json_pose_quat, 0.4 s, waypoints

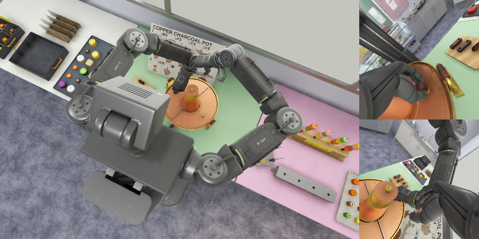R 468 -25 377, 3 3 -100, -9 100 3, 30, tips 13 18 105, 20 61 105, 6 60 105, -8 34 55, -18 33 50. L 429 64 191, 0 0 -100, 99 -17 0, 18, tips 12 -23 104, 21 -53 105, 6 -56 105, -9 -36 47, -18 -35 43. Base. Camera 24 -140 1228, 24 12 -96, 43 -90 0
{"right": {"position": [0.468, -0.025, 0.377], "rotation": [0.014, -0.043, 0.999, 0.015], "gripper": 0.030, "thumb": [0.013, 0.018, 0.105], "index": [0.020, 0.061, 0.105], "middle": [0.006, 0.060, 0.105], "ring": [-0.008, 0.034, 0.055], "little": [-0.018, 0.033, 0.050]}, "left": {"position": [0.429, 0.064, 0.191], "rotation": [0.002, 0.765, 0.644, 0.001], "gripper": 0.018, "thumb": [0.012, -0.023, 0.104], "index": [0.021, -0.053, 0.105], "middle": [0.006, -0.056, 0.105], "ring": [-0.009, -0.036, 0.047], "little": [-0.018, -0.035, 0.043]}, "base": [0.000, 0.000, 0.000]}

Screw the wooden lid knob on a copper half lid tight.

{"right": {"position": [0.468, -0.026, 0.377], "thumb": [0.013, 0.017, 0.105], "middle": [0.006, 0.061, 0.106], "ring": [-0.009, 0.034, 0.056]}, "left": {"position": [0.427, 0.060, 0.192], "rotation": [0.003, 0.727, 0.687, 0.000], "gripper": 0.023, "thumb": [0.012, -0.021, 0.104], "index": [0.021, -0.056, 0.106], "middle": [0.006, -0.059, 0.105], "ring": [-0.008, -0.035, 0.047], "little": [-0.018, -0.034, 0.043]}}
